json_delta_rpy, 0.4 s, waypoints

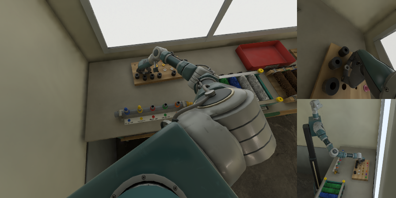R 559 -309 29, 1 -1 -100, 64 77 0, 7, tips 17 31 106, 18 62 107, 7 44 71, -10 40 63, -21 39 57. Base. Head -34 66. Camera 103 -39 755, 33 -23 -91, -57 -82 0

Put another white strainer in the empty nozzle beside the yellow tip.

{"arm": {"position": {"x": -0.5, "y": 0.3, "z": 56.4}, "rotation": {"roll": 0.0, "pitch": -0.1, "yaw": 0.0}, "grip": 0.00, "thumb": {"thumb_x": 0.7, "thumb_y": 2.8, "thumb_z": -0.7}, "index": {"index_x": 1.0, "index_y": -4.3, "index_z": -1.1}, "middle": {"middle_x": 0.0, "middle_y": 0.1, "middle_z": -4.8}, "ring": {"ring_x": 0.1, "ring_y": 0.1, "ring_z": -4.7}, "little": {"little_x": 1.0, "little_y": 1.0, "little_z": -3.0}}, "base": {"forward": -0.2, "left": 0.0, "turn_left": 0.0}}
